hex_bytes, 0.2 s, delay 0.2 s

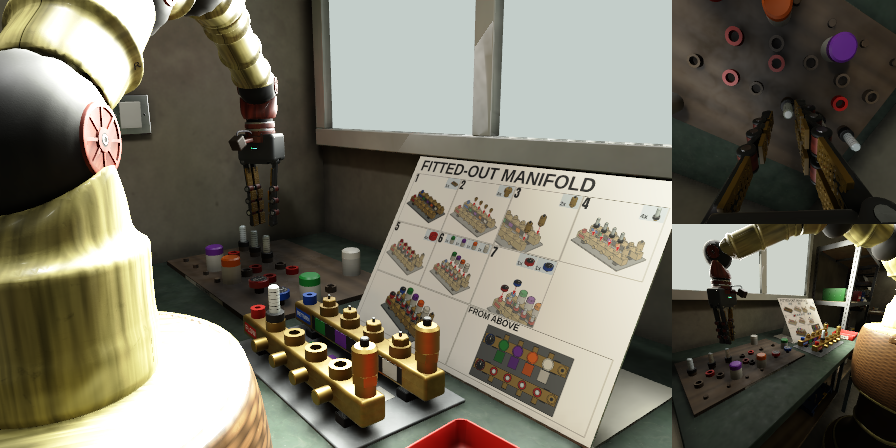R -164 247 1175, 0 100 -2, -90 1 44, 27. Base. Camera 1215, -1 22 97, 100 3 0

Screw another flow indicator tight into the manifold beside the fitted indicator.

7FB7FF8198007FE7F7CB4800800800
